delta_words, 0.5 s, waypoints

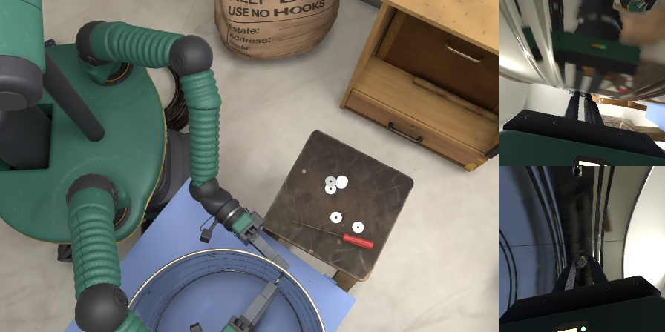R 52 1211 77, 62 0 79, -14 -98 11, 32. L 77 1210 129, 70 1 -71, 2 100 3, 13. Base. Camera 2012, 0 96 29, 100 0 0

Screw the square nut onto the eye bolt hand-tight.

R right 0 tipnear 26 tipright 33 close 32 L left 1 near 1 tipaway 0 close 13 B500500500
